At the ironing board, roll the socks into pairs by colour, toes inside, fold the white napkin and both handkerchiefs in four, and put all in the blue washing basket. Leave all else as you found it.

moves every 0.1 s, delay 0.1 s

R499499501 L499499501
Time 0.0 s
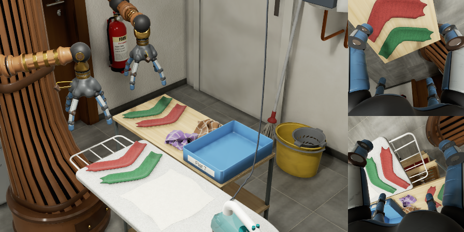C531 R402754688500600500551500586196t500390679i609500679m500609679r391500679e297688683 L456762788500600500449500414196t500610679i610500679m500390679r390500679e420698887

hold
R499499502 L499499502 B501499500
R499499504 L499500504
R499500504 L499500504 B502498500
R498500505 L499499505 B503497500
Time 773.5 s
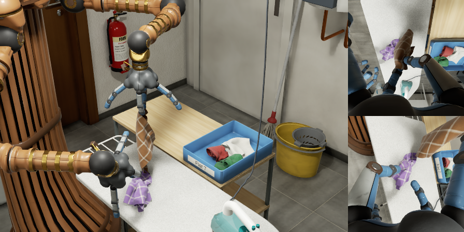C531 R446766600509570571599500487045t500468678i646500657m500532679r354500657e337707568 L462731657500600500515500599000t500506676i639500661m501488678r360500660e492662757

R513500499499494500500e529494495 L500499502499517500500
R514499500500493500500 L499498502500516500500
R514499499500493499500 L499498501500516500500
R513501500499494499500 L499500501500515500500
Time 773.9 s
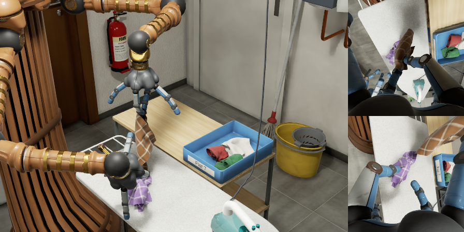C531 R452766599502570571600500497045t500468678i646500657m500532679r354500657e349705567 L462731657500600500540500592000t500506676i639500661m501488678r360500660e492661757

R511501501499495500500 L499499501500513500500
R507500502 L499499502500509500500
R504499502500499500500 L499499502500505500500
hold
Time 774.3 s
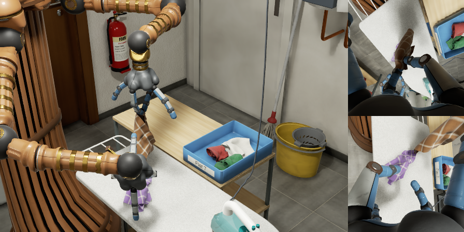C531 R456767599498571571600500503045t500468678i646500657m500532679r354500657e355704567 L462731657499600500556500583000t500506676i639500661m501488678r360500660e492661757

hold
hold
hold
hold
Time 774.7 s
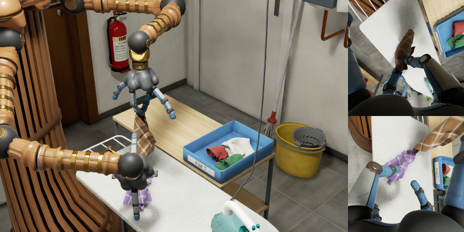C531 R456767599498570571600500504045t500468678i646500657m500532679r354500657e355704567 L462731657499600500556500583000t500506676i639500661m501488678r360500660e492661757

hold
hold
hold
hold
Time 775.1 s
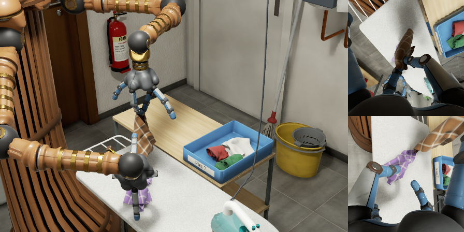C531 R456767599498570571600500504045t500468678i646500657m500532679r354500657e355704567 L462731657499600500556500583000t500506676i639500661m501488678r360500660e492661757

hold
hold
hold
R499499499 L501499499500502500500
R499499497500499500500 L503498496500505500500
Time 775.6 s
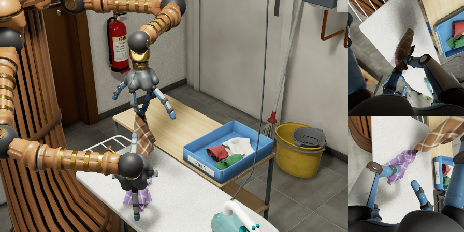C531 R456767598498570571600500504045t500468678i646500657m500532679r354500657e355704567 L462731657499600500557500582000t500506676i639500661m501488678r360500660e492661756

R499500493501499500500 L505496491499508500500
R499502489502500500500 L506495485499510499500
R498503486 L505496480500513499500
R498503485502500500500e510497501 L504497477500515500500e493496476
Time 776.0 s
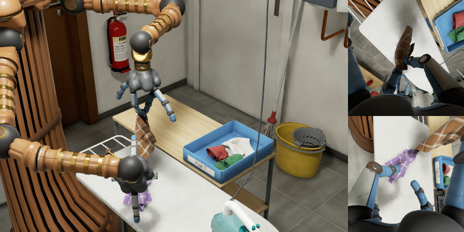C531 R456768594497569572600500504045t500468678i646500657m500532679r354500657e357704568 L464730651500600500567500574000t500506676i639500661m501488678r360500660e491661751

R498503484502500500500 L501498473500516500500
R499504484502500500500 L498499472499515499500
R499504485502500500500 L492500475499515499500
R499504487502500500500 L488501481499515500500
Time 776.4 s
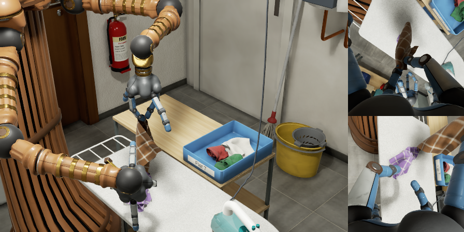C531 R456770586497566575600500504045t500468678i646500657m500532679r354500657e361704568 L465729638500600501583500556000t500506676i639500661m501488678r360500660e487660739

R499502490 L487501486499514500500
R499501494500500500500 L487501491499512499500e494498486
R499500497500500500500 L490501495499508499500
R499500499 L494500497499505500500
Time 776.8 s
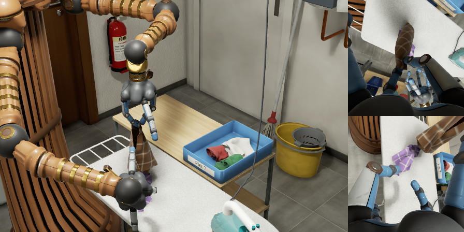C531 R455771582497564576600499504045t500468678i646500657m500532679r354500657e363704569 L459730632500600500593500538000t500506676i639500661m501488678r360500660e484660733

R499499500
L499499501
L499499502
hold
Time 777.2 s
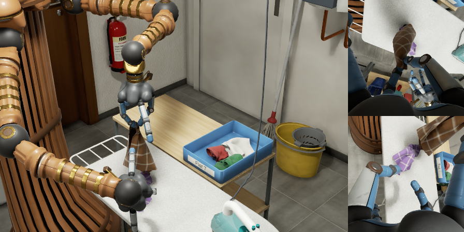C531 R455771581497564576600500504045t500468678i646500657m500532679r354500657e363704569 L459730631500600500594500535000t500506676i639500661m501488678r360500660e484660733

hold
hold
hold
R499499502
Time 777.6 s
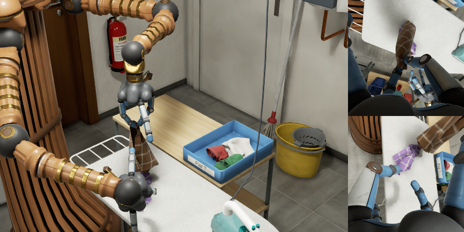C531 R455771581497564576600500504045t500468678i646500657m500532679r354500657e363704569 L458730631500600500594500535000t500506676i639500661m501488678r360500660e484660733

hold
hold
R499498502
hold
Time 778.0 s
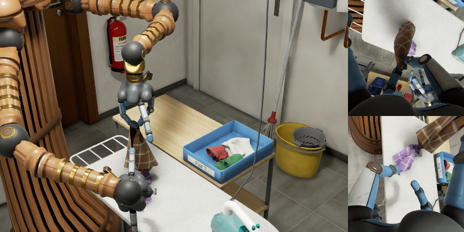C531 R455772581497564576600500504045t500468678i646500657m500532679r354500657e363704569 L458730631500600500594500535000t500506676i639500661m501488678r360500660e484660733

hold
hold
hold
hold
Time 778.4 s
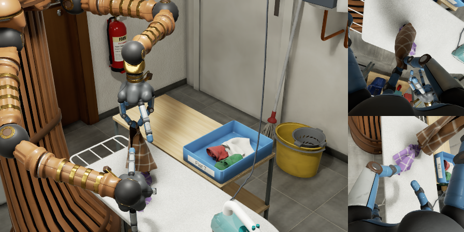C531 R455771581497564576600500504045t500468678i646500657m500532679r354500657e363704569 L458730631500600500594500535000t500506676i639500661m501488678r360500660e484660733

hold
hold
hold
hold
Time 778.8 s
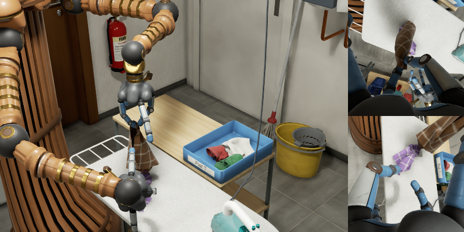C531 R455771581497564576600500504045t500468678i646500657m500532679r354500657e363704569 L458730631500600500594500535000t500506676i639500661m501488678r360500660e484660733

hold
hold
hold
hold
